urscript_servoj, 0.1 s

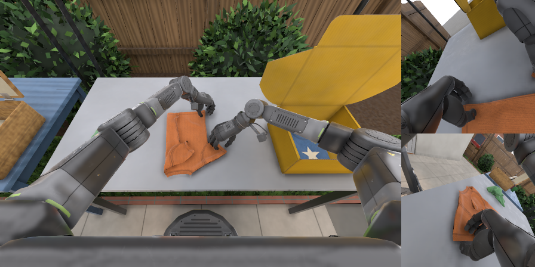R joints 60 37 -81 84 104 -58 -71, 424 -93 24, -1 5 -100, -23 97 5, 29, tips 15 25 124, 21 69 125, 4 69 125, -13 69 122, -28 72 109. L joints 64 -1 -62 28 84 -52 -54, 611 -24 24, 0 -1 -100, -39 92 -1, 28, tips 15 -26 124, 21 -68 125, 4 -69 125, -12 -69 122, -28 -71 109. Torso joints 330. Base. Head 0 54. Camera 74 -1 630, 57 0 -82, 0 -100 0
servoj([1.0415, 0.6420, -1.4156, 1.4615, 1.8163, -1.0198, -1.2321]) # right
rq_move(178) # right
set_thumb([0.015, 0.025, 0.124]) # right
set_index([0.021, 0.069, 0.125]) # right
set_middle([0.004, 0.069, 0.125]) # right
set_ring([-0.013, 0.069, 0.122]) # right
set_little([-0.028, 0.072, 0.109]) # right
servoj([1.1223, -0.0258, -1.0900, 0.4846, 1.4577, -0.9107, -0.9352]) # left
rq_move(181) # left
set_thumb([0.015, -0.026, 0.124]) # left
set_index([0.021, -0.068, 0.125]) # left
set_middle([0.004, -0.069, 0.125]) # left
set_ring([-0.012, -0.069, 0.122]) # left
set_little([-0.028, -0.071, 0.109]) # left
set_torso([0.330])
set_base([0.000, 0.000, 0.0000])
set_head([0.0015, 0.9494])

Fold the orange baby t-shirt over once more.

servoj([1.0310, 0.6335, -1.4168, 1.4444, 1.8147, -1.0134, -1.2458]) # right
rq_move(177) # right
set_thumb([0.014, 0.025, 0.124]) # right
servoj([1.1386, -0.0755, -1.0805, 0.3794, 1.4677, -0.9148, -0.9987]) # left
set_index([0.021, -0.069, 0.125]) # left
set_little([-0.027, -0.071, 0.109]) # left
set_base([0.000, 0.000, 0.0002])
set_head([0.0019, 0.9476])
